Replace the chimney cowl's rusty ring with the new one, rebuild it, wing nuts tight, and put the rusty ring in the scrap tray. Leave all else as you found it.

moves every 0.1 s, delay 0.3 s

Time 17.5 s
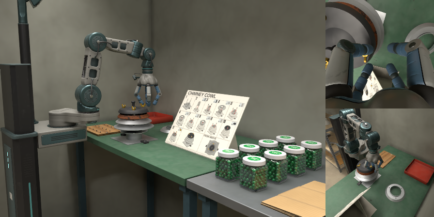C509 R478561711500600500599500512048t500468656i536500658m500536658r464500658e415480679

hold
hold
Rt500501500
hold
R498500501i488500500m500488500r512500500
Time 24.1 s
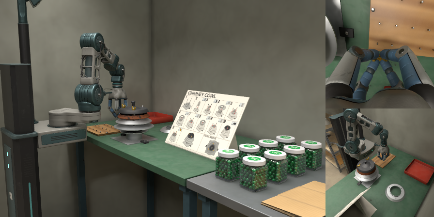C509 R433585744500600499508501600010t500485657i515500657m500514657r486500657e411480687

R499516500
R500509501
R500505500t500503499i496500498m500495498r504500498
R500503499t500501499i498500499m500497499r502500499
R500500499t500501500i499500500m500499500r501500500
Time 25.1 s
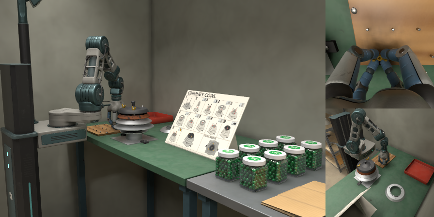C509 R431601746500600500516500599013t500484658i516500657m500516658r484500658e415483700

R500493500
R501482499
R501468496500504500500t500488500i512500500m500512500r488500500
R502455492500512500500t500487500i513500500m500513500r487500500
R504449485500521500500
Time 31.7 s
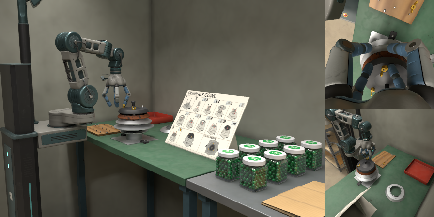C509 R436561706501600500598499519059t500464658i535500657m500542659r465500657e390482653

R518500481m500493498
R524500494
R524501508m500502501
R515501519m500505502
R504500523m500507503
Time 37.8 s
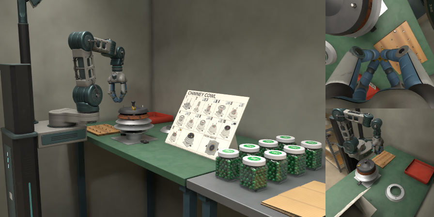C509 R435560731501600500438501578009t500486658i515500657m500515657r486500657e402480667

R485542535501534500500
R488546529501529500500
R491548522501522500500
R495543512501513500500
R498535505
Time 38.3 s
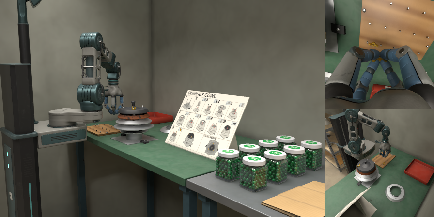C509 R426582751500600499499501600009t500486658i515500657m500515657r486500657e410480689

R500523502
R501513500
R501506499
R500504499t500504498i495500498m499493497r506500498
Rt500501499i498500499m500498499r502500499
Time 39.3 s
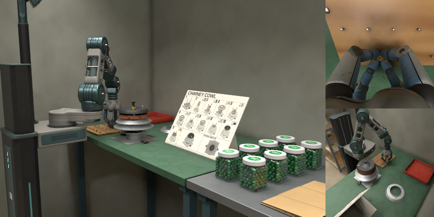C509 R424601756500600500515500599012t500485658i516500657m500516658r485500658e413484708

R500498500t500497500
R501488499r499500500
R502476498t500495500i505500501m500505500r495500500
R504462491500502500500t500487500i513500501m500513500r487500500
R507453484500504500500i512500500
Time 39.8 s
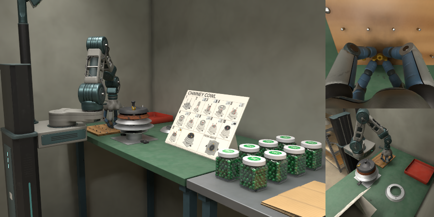C509 R424600756500600500515500599026t500477658i522500657m500523658r477500658e413484707

R511452476500506500500
R514455470499507500500
R516458466499508501500
R518460463499509501500
R518461461499509500500
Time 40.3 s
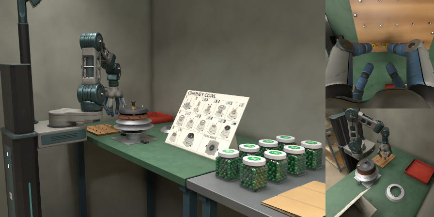C509 R428579748500600501522499598051t500465658i535500657m500535658r465500658e410480689

R518462461499510500500
R520467459499510500500
R522473455499510500500
R523481452499510500500
R523489450499510500500
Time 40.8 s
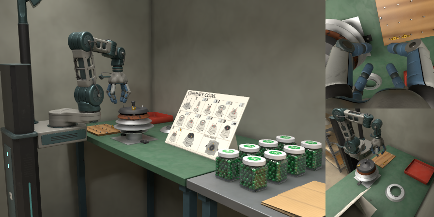C509 R437557728500600501538499593052t500464658i535500657m500536658r465500658e401480668

R524495448499509500500
R525499447499509500500
R525500448499508500500e496497497
R525501449499507500500e501497497
R520508457499505500500
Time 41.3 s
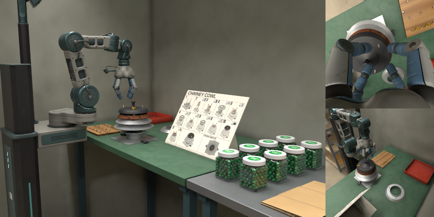C509 R450550702500600501553499585052t500464658i535500657m500536658r464500658e391481660

R515517469499503499500
R508521484
R503520494
R500516499
R499513500
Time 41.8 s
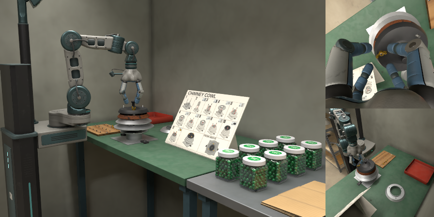C509 R460553681499600501561500579052t500464658i535500657m500536658r464500658e392480659

R499507500
hold
R500500500
hold
hold
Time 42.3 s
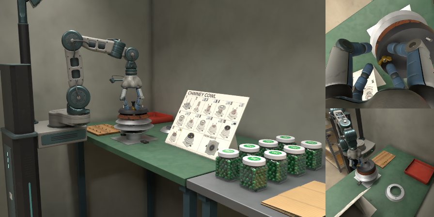C509 R460561679500600500561500579052t500464658i535500657m500536658r464500658e393480659

R497501501
R493502503
R486502502
R479501499
R481499490
R487499480
R499500476m500494499
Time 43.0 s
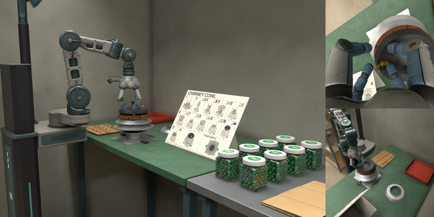C509 R456562680501600500561500579053t500464658i535500657m500536658r464500658e390480658

R511500478m500493498
R522500488m500492498
R527500500m500494498
R521500514
R510500523m500503501
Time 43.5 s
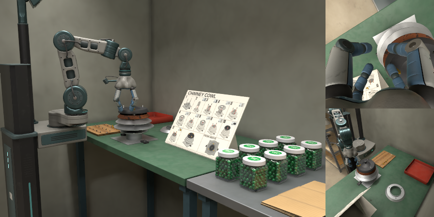C509 R454562671500600500561500580051t500464658i535500657m500535657r464500658e385480656

R496500523m500506502
R485500519500500500500m500509503
R477500508m500510503
R474501497m500510503
R482500483
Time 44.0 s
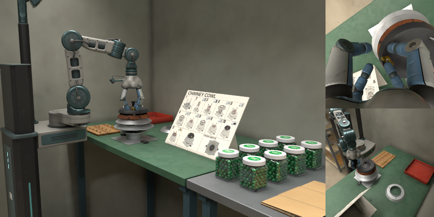C509 R460561679500600500562500579044t500464658i535500657m500528655r464500658e392480659

R493500476m500499500
R507500477m500495499
R519500483m500493499
R527500494m500493499
R526500507m500496499
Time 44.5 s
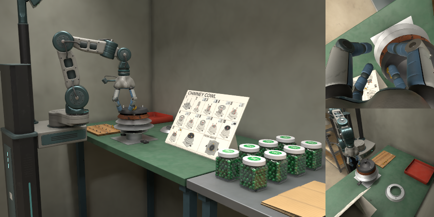C509 R452561674500600500561500580059t500464658i535500657m500543659r464500658e383481656

R515500520
R503500526
R490500522m500505501
R480500515m500507502e486501492
R475500501
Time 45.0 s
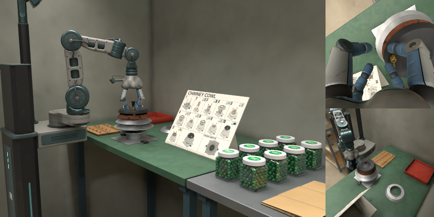C509 R461561675500600500561500579047t500464658i535500657m500530656r464500658e392480659

R478499487m500502501
R489499478
R501500476m500496499
R514500481m500493498
R524500489m500492498
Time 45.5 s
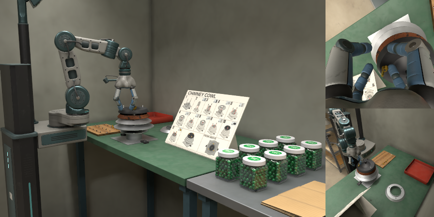C509 R452561677500600500561500579058t500464658i535500657m500541659r464500658e385481656

R526500502m500494498
R521500515m500499500
R508500523m500503501
R495501525m500505502
R483500518m500508502
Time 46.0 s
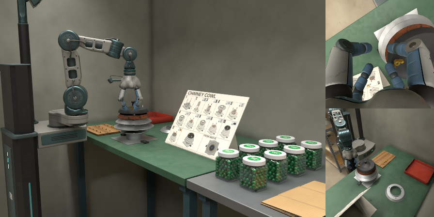C509 R460561672499600501561500579047t500464658i535500657m500530656r464500658e390480658

R476500508m500509503
R476500494
R483500482
R496500476
R508500476m500495499
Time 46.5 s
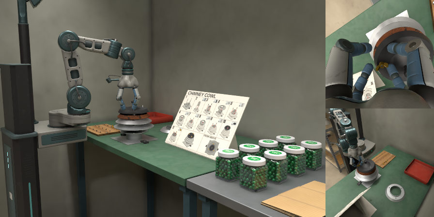C509 R454561680500600500561500579056t500464658i535500657m500539658r464500658e388480658

R519500485m500493498
R527500496m500494498
R524500510m500496499
R515500522m500501500
R501500524m500504501
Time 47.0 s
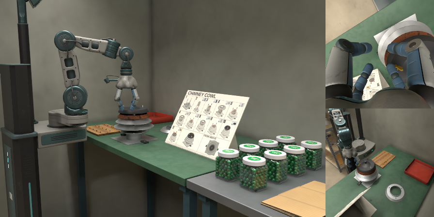C509 R456561671500600501561500579051t500464658i535500657m500534657r464500658e386480657

R490500521m500507502
R488500513m500508502
Rm500506502
Rm500503501
R500500500
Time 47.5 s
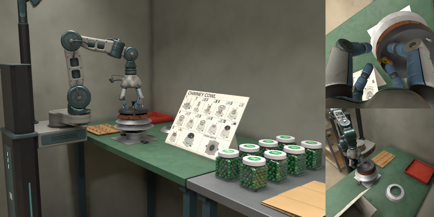C509 R460561679500600500562500579048t500464658i535500657m500532656r464500658e392480659

Rt500505500i496500500m500495500r505500500
R504500503500499500500t500512500i489500500m500487499r512500500
R509500505500498500500t500512500i489500500m500493499r512500500
R510499505500497500500t500502500i495500500m500497499r505500500
R508498504500497500500t500499499i499500499m500497498r502500498
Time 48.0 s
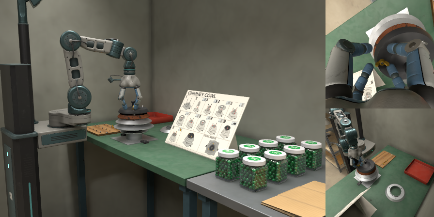C509 R458561681500600500561500579050t500467658i533500657m500537658r467500658e391480659

R505499502t500505498i493500497m500489497r508500497
R502501501t500507498m500489497r508500497
Rt500503501i498500501m500498501r502500501
R500502500t500500501i500500502m500500502r499500502
R500503500t500500501m500500502
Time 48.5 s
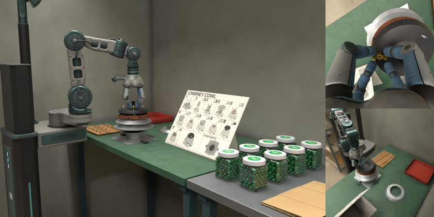C509 R462560683500600500558500581028t500477656i523500656m500525656r478500656e395480661

R500503500t500504500i497500501m500498501r503500501
R499502500i496500500m500496500r504500500
Rt500504500i495500500m500496500r505500500
R500501500t500504500i495500500m500496500r505500500
Rt500504500i496500500m500496500r505500500
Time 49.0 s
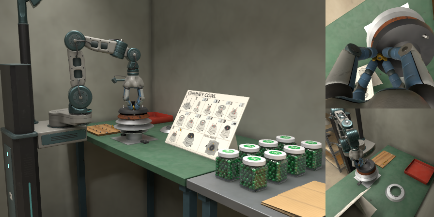C509 R462562683500600500558500581022t500481657i520500657m500522657r480500658e395480661

Rt500504500i495500500m500496500r501500500
Rt500499500i501500500m500496500
Ri501500500m500496501
Rt500503499i495500498m500497499r506500498
Rt500506497i491500496m500494496r509500496
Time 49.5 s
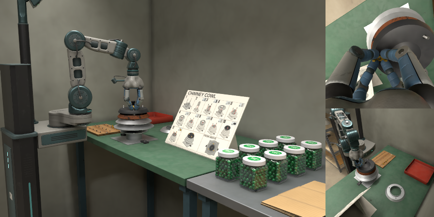C509 R462562683500600500558500581012t500485658i515500658m500516658r484500658e395480661

R500500500500498500500t500505498i493500497m500496496r507500497
R500500500500481500500
R500500500500462500500
R500500500500452500500m500495498r507500497
R500499501500449500500t500505499i493500497m500494498
R500499501500449500500t500505498i492500496m500493497r508500496
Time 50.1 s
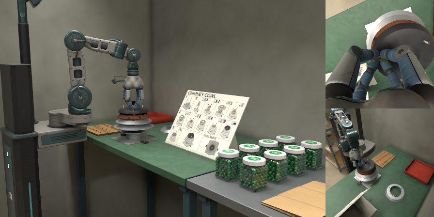C509 R462562683500600500541500591011t500486657i515500658m500515657r485500658e395480661

R500500500500450500500r509501496
R500500500500450500500r509501496
R500500500500450500500i492501496
R500498500500455500500i492501496m500494497
R500496500500462499500
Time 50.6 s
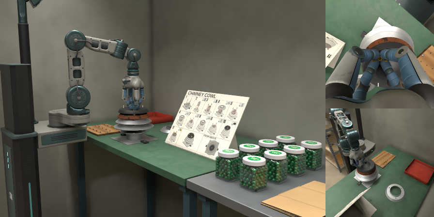C509 R462562683499600500452500588010t500486657i514500657m500515657r486500658e396480660

R500494500500470499500
R499492500500477500500
R500491500500486500500i492501496r509501495
R500491500t500505497i492501496r509501495
R500494500i492501496r509501495
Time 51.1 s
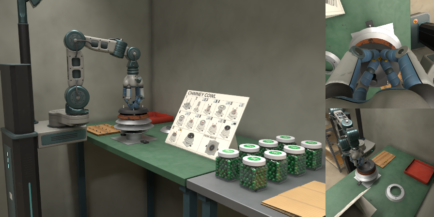C509 R462560683500600500406500534010t500486657i514500657m500515657r486500658e395480659

Ri491501496r509501496
R500500500t500505498i491502496r509502496
Ri491502496r509502496
R499498500i492502496r509502496
R499490503500501501500i491502496r509502496
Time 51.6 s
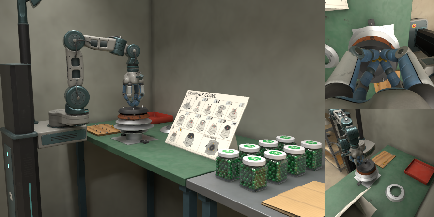C509 R462557683500600500404500527010t500486657i514500657m500515657r486500658e395480659

R496480508500502501500i491502496m500495498r509502496
R488482523500507500500i491502496r509502496e497500497
R480490538500512500500i491502496r509502496
R475497546500517500500i491502496m500494497r509502495
R474500550500519500500i491502496r509502495
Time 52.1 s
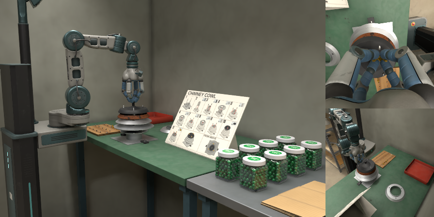C509 R461552685500600500404500529010t500486657i514500658m500515657r486500658e394480659

R473501550501521501500i491502496r509502495
R473502549501523501500i491502495r509502495
R474508549500525501500i491502495r509502495
R474514548500526501500i491502495r509502495
R476520546501526500500i491502496r509502496
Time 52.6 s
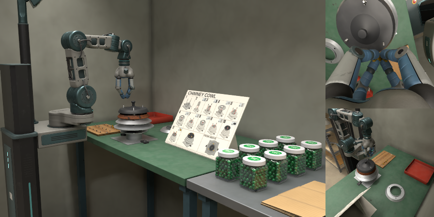C509 R447550710500600500420500560010t500486657i514500658m500515657r486500657e395480660

R477525544501526500500i491502496r509502496
R477530542501527501500i491502496r509502496
R478532542501526501500i491503495r509503495
R478532541501525500500i491503495r509503495
R478532541501524500500i491503495r509503495
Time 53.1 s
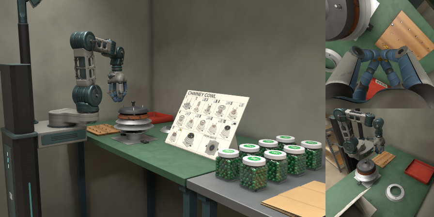C509 R434560735500600499456501590010t500486657i514500658m500515657r486500657e403480669

R479534540501522501500i491503496r509503496
R480537537501519501500i491503496r509503496
R483542531501517500500i491503496r509503496
R487546525501514500500i491503496r509503496
R492542515501508500500i491503496r509503496
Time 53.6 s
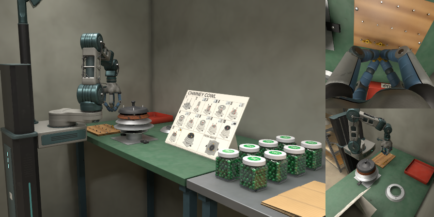C509 R422578756500600499499501600010t500486657i514500657m500515657r486500657e410480691

R497535507i491503496r509503496
R500523502i491503495r509503495
R501514500i491503495r509503495
R500507500501500500500i491503495r509503495
R500504500t500504499i493502497m500495498r507502497
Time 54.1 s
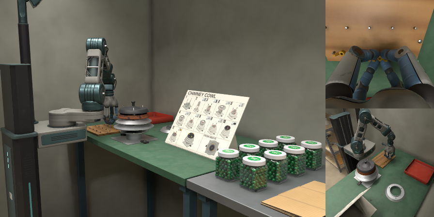C509 R417598765500600499515501599010t500486657i514500658m500515657r486500658e411485711

Rt500501499i497501499m500498499r503501499
Rt500499500i501500500m500501500r499500500
Rt500497500i503500500m500503500r497500500
Rt500495500i505500500m500505500r495500500
Rt500493500i508500500m500507500r493500500
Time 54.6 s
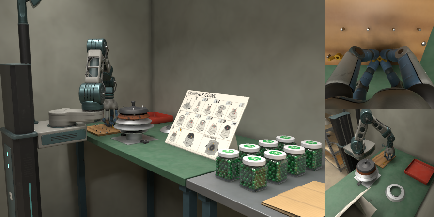C509 R417601766500600500515500599011t500485657i515500658m500515657r485500658e412486714

Ri506500500m500504500
R500499500i503500500m500502500r497500500
R501491499m500501500
R501480498t500498500i502500500m500503500r498500500
R504468493
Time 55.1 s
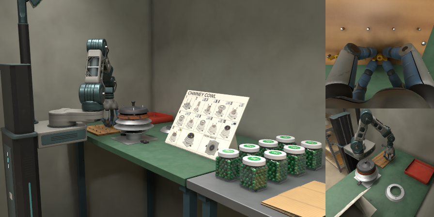C509 R417601766500600500515500599025t500478658i522500658m500522657r478500658e412486714

R508458487
R514455479
R518458472
R521463467
R522466464
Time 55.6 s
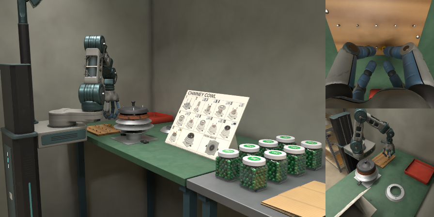C509 R420586762500600501515499599030t500476658i524500658m500525657r476500658e411482703

R523467463
R523467463
R524467463
R524468462
R525472461
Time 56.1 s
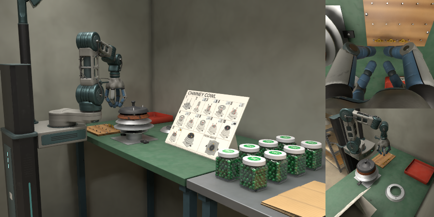C509 R431566744500600501515499599030t500476658i525500658m500525657r476500658e408480680

R526476459e490499481
R527482457
R528488454
R529494456
R529499455
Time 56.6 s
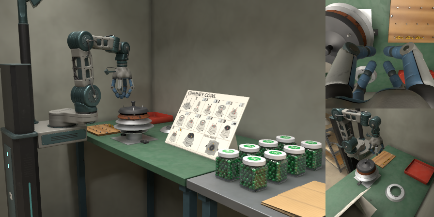C509 R444551723500600501515499599030t500476658i525500658m500525657r476500658e401480666

R525505461
R519513472
R511518485
R504519494
R500516499
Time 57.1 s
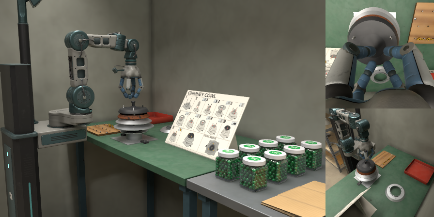C509 R459550700499600501515499599030t500476658i525500658m500525657r476500658e398480662

R499514500
R500509500
hold
hold
Rt500503500i497500500m500498500r503500500
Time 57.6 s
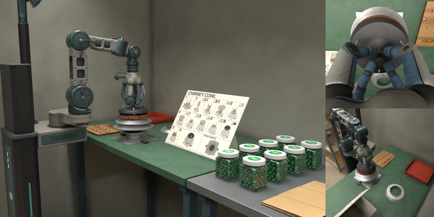C509 R460559697500600500515500599030t500476658i525500658m500525657r476500658e399480662

Rt500505500i494500500m500496500r506500500
Rt500505500m500496500
R500501500t500506500i494500500m500496501r506500500
Rt500505500i494500500m500496501r506500500
Rt500506500i494500500m500495500r506500500
Rt500506500i494500500m500494500r506500500
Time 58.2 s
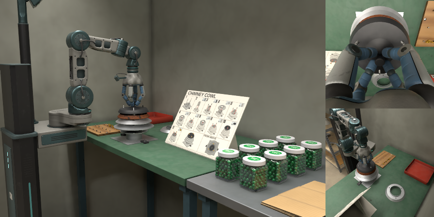C509 R460559697500600500515500599022t500481658i519500658m500521657r481500658e399480662

Rt500501499i499500499m500494499r501500499
Rt500500499m500494500
Rt500507497i490500495m500493496r510500495
Rt500513494i481500491m500486491r518500491
Rt500518491i475500486m500478486r525500486
Ri475500486m500478486
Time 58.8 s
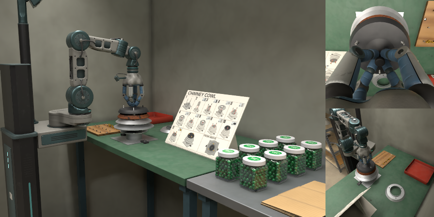C509 R460559697500600500515500599011t500485658i516500658m500515659r485500658e399480662

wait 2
R500498501
R500496501
R500493500
R500489499
R500481499
R502474496
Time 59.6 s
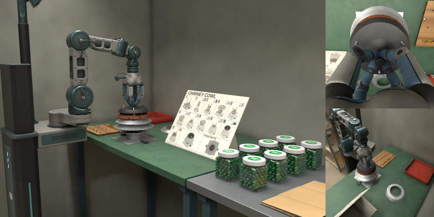C509 R460559698500600500515500599008t500487658i513500658m500514657r487500658e399480663

R509476482
R517483467
R522492457
R524497455
R524500454
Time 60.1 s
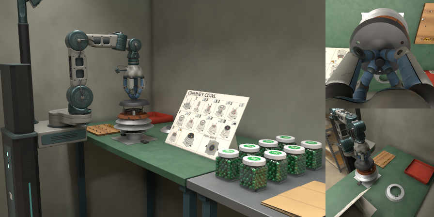C509 R463548692500600500515500599008t500487658i513500658m500514657r487500658e398480662

R524502454
R524508455
R523515457e519505489
R521523460
R518530463
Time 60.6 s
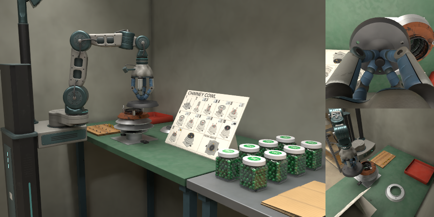C509 R475548668499600501515499599008t500487658i513500658m500514657r487500658e403480660

R517537469
R515541473
R512544476
R510546481i476499485r524499486
R507548487
